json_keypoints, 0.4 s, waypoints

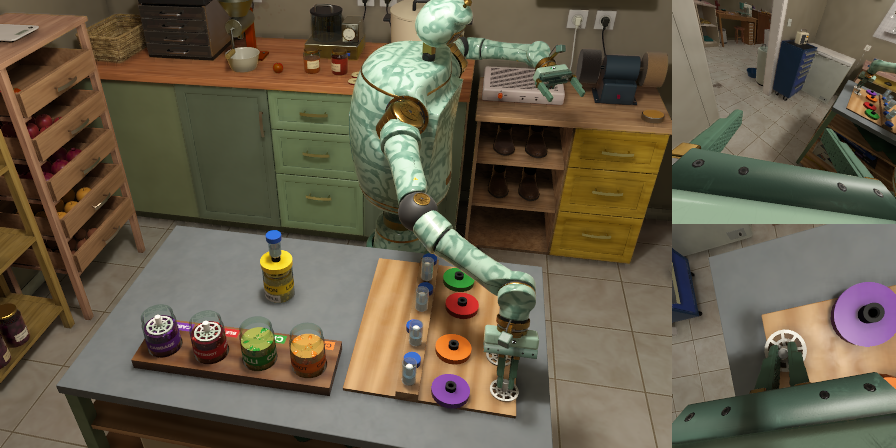R 473 -703 41, 7 -37 -93, -98 -19 0, 12. L 433 375 266, 61 -72 -34, -76 -65 1, 110. Base. Camera 527 -1673 1125, -34 74 -58, 92 40 -3
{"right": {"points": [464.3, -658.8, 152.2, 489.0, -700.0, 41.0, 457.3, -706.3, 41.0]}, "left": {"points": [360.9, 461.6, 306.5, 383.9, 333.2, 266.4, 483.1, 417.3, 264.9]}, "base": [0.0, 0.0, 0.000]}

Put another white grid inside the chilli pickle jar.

{"right": {"points": [366.2, -684.8, 242.7, 370.7, -730.9, 131.6, 350.4, -728.9, 131.8]}, "left": {"points": [360.8, 461.7, 306.5, 383.9, 333.3, 266.4, 483.0, 417.3, 264.9]}}
